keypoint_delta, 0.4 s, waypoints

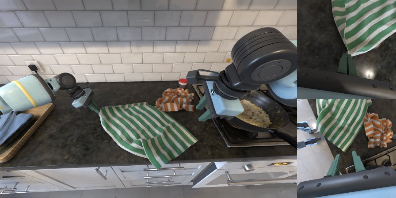R 176 272 238, -7 97 25, 6 -25 97, 33. L -286 454 414, 42 91 1, 0 1 -100, 2. Base. Head 0 42. Camera 1411, 0 67 74, 100 0 0

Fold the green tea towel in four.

R500500500 L528500495501499505501499496 B505526500
